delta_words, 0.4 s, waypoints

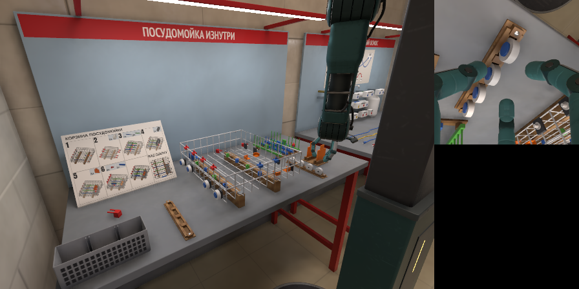R 486 414 920, -33 94 -9, -79 -32 -52, 47, tips 0 -32 153, 27 16 153, -28 16 153. Base. Camera 505, -1 34 94, 100 4 0

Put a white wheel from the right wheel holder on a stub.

R right 4 down 18 near 10 tipaway 1 tipleft 2 open 1t500500500i500500500m500500500 B500500500
